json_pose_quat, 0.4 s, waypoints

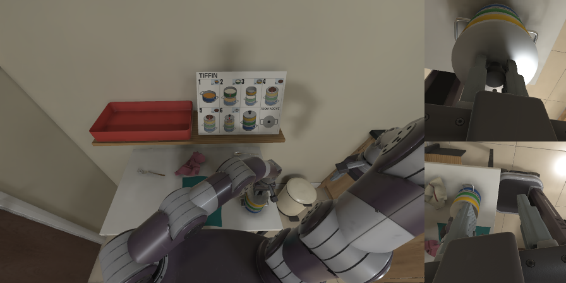R 273 -455 431, 0 0 -100, -96 -30 0, 54. L 370 -242 162, 0 1 -100, 1 -100 -1, 24. Base. Head 0 48. Camera 21 -4 944, 67 0 -74, 0 -100 0
{"right": {"position": [0.273, -0.455, 0.431], "rotation": [0.002, 0.805, -0.593, 0.000], "gripper": 0.054}, "left": {"position": [0.370, -0.242, 0.162], "rotation": [0.007, -1.000, -0.005, -0.001], "gripper": 0.024}, "base": [0.000, 0.000, 0.000], "head": [-0.001, 0.838]}

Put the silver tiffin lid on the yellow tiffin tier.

{"right": {"position": [0.273, -0.456, 0.431]}, "left": {"position": [0.370, -0.242, 0.169], "gripper": 0.015}}
